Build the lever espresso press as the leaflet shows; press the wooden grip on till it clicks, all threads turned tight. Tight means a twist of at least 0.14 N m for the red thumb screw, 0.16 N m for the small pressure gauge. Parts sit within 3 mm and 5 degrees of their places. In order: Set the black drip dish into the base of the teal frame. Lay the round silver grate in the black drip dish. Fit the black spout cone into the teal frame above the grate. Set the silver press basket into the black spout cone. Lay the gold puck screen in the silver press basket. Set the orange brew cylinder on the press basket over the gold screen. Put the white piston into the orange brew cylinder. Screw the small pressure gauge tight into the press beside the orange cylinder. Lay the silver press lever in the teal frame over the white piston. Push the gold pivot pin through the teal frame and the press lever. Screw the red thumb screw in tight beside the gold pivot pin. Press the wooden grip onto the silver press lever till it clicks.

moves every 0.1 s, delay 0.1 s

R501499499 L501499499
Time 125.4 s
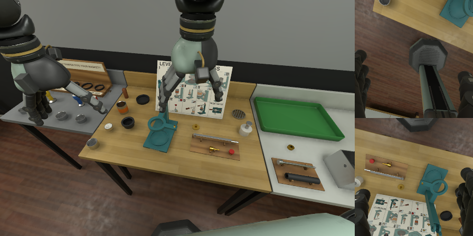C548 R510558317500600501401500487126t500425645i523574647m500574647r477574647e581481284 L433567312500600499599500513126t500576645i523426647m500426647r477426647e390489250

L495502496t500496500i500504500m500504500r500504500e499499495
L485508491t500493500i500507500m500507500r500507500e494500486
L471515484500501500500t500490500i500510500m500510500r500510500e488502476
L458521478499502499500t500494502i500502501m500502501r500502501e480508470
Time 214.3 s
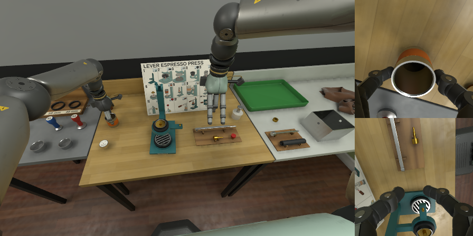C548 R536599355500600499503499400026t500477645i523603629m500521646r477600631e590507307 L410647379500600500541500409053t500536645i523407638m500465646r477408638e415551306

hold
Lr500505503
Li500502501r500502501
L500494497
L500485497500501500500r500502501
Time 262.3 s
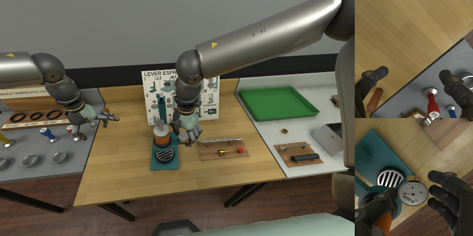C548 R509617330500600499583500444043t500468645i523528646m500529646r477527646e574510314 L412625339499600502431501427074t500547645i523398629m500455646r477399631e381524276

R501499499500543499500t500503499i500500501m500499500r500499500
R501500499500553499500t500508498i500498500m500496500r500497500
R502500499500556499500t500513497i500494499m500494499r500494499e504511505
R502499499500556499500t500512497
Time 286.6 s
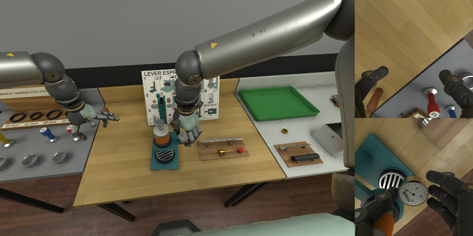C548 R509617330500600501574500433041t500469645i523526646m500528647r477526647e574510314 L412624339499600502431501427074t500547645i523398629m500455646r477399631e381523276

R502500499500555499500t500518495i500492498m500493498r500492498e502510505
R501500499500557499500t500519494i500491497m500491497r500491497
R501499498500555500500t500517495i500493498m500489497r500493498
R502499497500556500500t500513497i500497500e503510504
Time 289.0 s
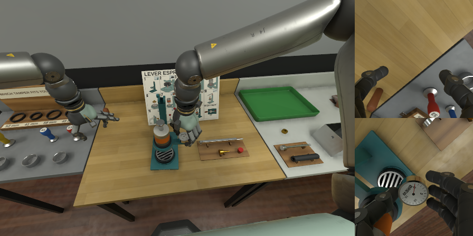C548 R509617330500600500582500442041t500470645i523525646m500528647r477525646e574510314 L412625339499600502431501427074t500547645i523398629m500455646r477399631e381524276

R502499498500554500500t500518495i500493499m500490498r500493499e503510504
R502499498500557499500t500515496
R502499497500556499500t500512497i500499500r500498500
R502499497501556500500t500509498i500501501m500493499r500499500
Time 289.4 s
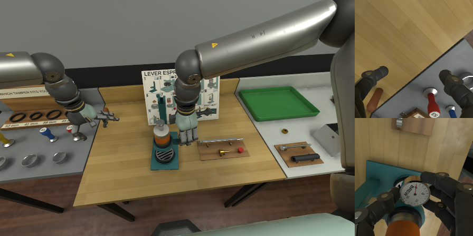C548 R509617330500600500524500403038t500473644i523518645m500529646r477519645e575514316 L412625339499600502431501427074t500547645i523398629m500455646r477399631e381523276

R502499498501556500500t500507499i500503501m500494499r500501500e503510504
R501499498500553500500t500504499m500496499
R501499498500533500500t500502500i500500499m500498500
R501499499500508500500t500500499m500499500r500499500
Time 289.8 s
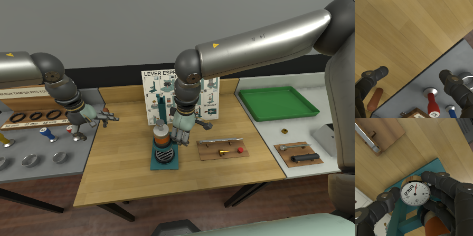C548 R509617330500600500447500415039t500472645i523520646m500529647r477520645e577518318 L412624339499600502431501427074t500547645i523398629m500455646r477399631e381523276

R501499499500479500500m500501500r500500499e497494498
R501499499500457500500t500499500i500501500r500501500
R501499498500446500500t500499500m500501500
R501500498500445500500t500497500i500503500m500503499r500503500
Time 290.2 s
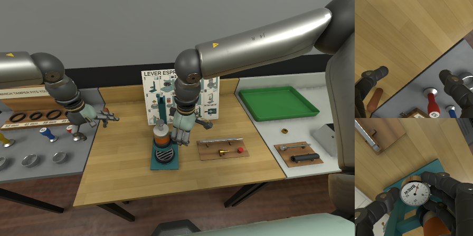C548 R509617330500600500467500406042t500471644i523519644m500531647r477520645e576517317 L412624339499600502431501427074t500547645i523398629m500455646r477399631e381523276

R501499499500445501500t500493500i500510501m500506500r500510501e495490496
R501499499500445501500t500492500i500512502m500505500r500511501
R501499499500445501500t500495500i500510502m500502500r500509501
R501500499500448500500t500502500i500499501m500498500r500498500e494491496
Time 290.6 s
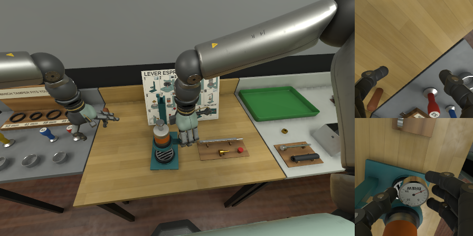C548 R509617330500600501546500411052t500465645i523527645m500535647r477528646e575513315 L412624339499600502431501427074t500547645i523398629m500455646r477399631e381523276

R501499499500467500500t500505500m500495500r500496500
hold
Rt500505500m500495500r500497500
R501500499500504500500t500505500m500495500
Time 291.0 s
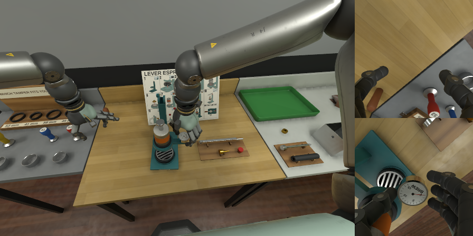C548 R509617330501600500583500444047t500467645i523527646m500532647r477527646e574510314 L412624339499600502431501427074t500547645i523398629m500455646r477399631e381523276

R501500499500522500500t500500501m500495500
R501499499500543500500t500502500i500499500m500499500
R501499499500554500500t500509498i500495499m500497499r500497499
R502499499501555500500t500516495i500492498m500494498r500493498e502509504
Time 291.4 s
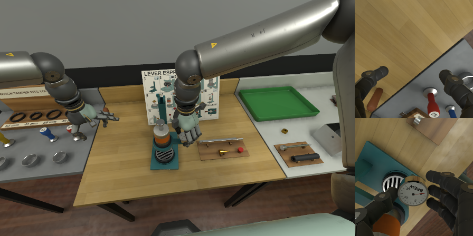C548 R509617330500600500561500421042t500468645i523526646m500528647r477526646e575512315 L412624339499600502431501427074t500547645i523398629m500455646r477399631e381523276

R502500499501556499500t500519494i500491497m500491497r500492498
R501500498500556499500t500515496i500494499m500491498
R502499498500555500500i500496500m500487498r500495500e503510504
R501499498500551500500t500509498i500498500m500491499r500497500
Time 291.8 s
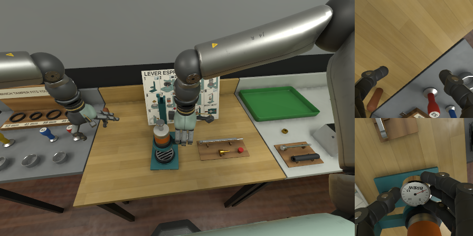C548 R509617330501600500482501402038t500473644i523518644m500529646r477520645e576517317 L412624339499600502431501427074t500547645i523398629m500455646r477399631e381523276

R501499498500533500500t500503500i500500499m500497500r500499500
R501499498500507500500t500499500m500500499r500501500
R501500498500482500500i500502499m500501499
R501500499500462500500t500500499i500502500r500502499e496493498
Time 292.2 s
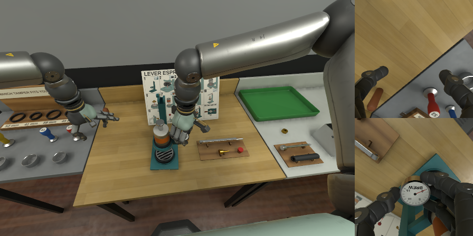C548 R509617330500600500439500421040t500472645i523518644m500530647r477520645e577519318 L412624339499600502431501427074t500547645i523398629m500455646r477399631e381523276

R501499499500454501500t500500499i500502500m500501500r500502499
R500499499500453501500t500498499i500504500m500503500r500504499
R501499498500453500500t500494500i500509501m500506500r500510501e495491497
R500499499500455500500t500498501i500503503m500499501r500502503
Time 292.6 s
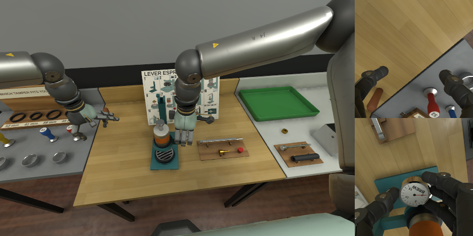C548 R509617330500600500496500400043t500470644i523520644m500531646r477522644e576516317 L412624339499600502431501427074t500547645i523398629m500455646r477399631e381523276

R501499499500473500500t500499501i500500503m500496501r500499502
Rt500499501r500497501
Ri500495500m500495500r500495500
Ri500494500m500494500r500495500
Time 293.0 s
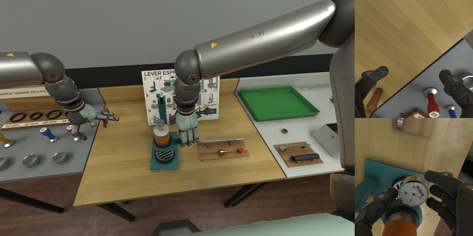C548 R509617330501600500538500407045t500467645i523524647m500530647r477525647e575513316 L412625339499600502431501427074t500547645i523398629m500455646r477399631e381524276

Ri500494500m500494500r500495500
Ri500494500m500499500r500495500
Ri500494500r500495500
Ri500494500r500495500
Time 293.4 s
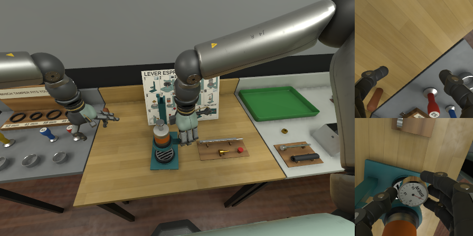C548 R509617330501600500537500407043t500467645i523517647m500527647r477520647e575514316 L412624339499600502431501427074t500547645i523398629m500455646r477399631e381524276

R500500500i500494500r500499500
Rt500501499i500498499m500498499r500498499
Rt500509498i500496498m500495499r500495498
Rt500516496i500492496m500491498r500491497
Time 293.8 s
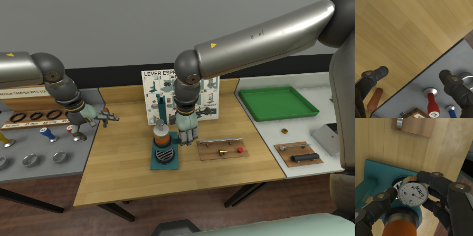C548 R509617330501600500537500407043t500467645i523513647m500528647r477518647e575514316 L412624339499600502431501427074t500547645i523398629m500455646r477399631e381524276

Rt500520494i500489495m500488497r500489496
Rt500518495r500489496
R500499500501500501500t500508498i500495498m500494499r500495498
R500499500501499501500t500499500i500501501m500500501r500501500
R500499500501489501500t500498500i500502501m500501500
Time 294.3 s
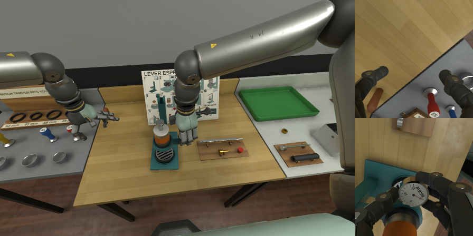C548 R509617330501600500537500407038t500471644i523512646m500527647r477517646e575514316 L412625339499600502431501427074t500547645i523398629m500455646r477399631e381524276

R500499500500472501500r500501500
R501499499500470500500t500499501i500496500m500498499
Ri500494500m500498500
Ri500498499m500499500
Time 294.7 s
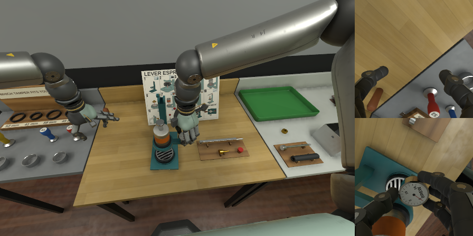C548 R509617330500600500563500423042t500469644i523514647m500529647r477519647e575513315 L412624339499600502431501427074t500547645i523398629m500455646r477399631e381524276

Rt500508499i500495498m500496499r500496499
Rt500515496i500492496m500492498r500492498
hold
Rt500514496i500491496m500491498r500492497
Ri500491497
hold
Ri500492497r500492498
R500499498
Re498497499
hold
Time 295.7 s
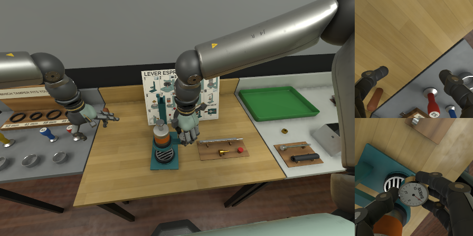C548 R509617330500600501565500424038t500471645i523512647m500527647r477517646e575512315 L412624339499600502431501427074t500547645i523398629m500455646r477399631e381524276

Rt500515496i500491497m500490498
R500499498500503500500
R500499498500522500500t500517495i500490496m500489497r500491497
R500499499500542500500t500519494i500489496r500490497
